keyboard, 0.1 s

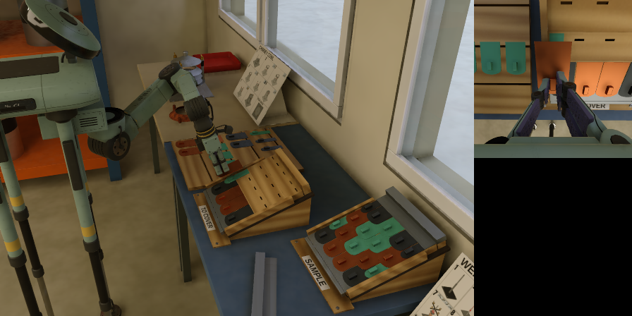R -59 831 1363, 29 95 9, 29 1 -96, 11. Base. Camera 942, 0 50 86, 100 0 0

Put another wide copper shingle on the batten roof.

> d9 f2 s13 l1 x11
